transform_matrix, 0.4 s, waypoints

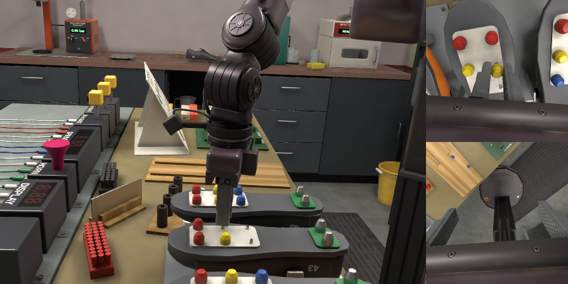R 377 23 589, 0 0 -100, 0 -100 0, 110. L 84 760 165, 0 0 -100, 42 -91 0, 15. Base. Camera -238 1269 487, 54 -78 -32, -81 -58 5
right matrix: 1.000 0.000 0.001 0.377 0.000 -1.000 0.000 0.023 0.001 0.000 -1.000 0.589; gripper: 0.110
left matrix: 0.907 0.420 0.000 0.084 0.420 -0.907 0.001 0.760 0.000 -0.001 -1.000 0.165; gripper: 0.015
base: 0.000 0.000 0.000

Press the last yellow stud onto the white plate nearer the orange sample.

right matrix: 1.000 0.000 0.000 0.376 0.000 -1.000 -0.001 0.023 0.000 0.001 -1.000 0.589
left matrix: 0.908 0.420 -0.001 0.084 0.420 -0.908 0.001 0.761 0.000 -0.002 -1.000 0.157; gripper: 0.000
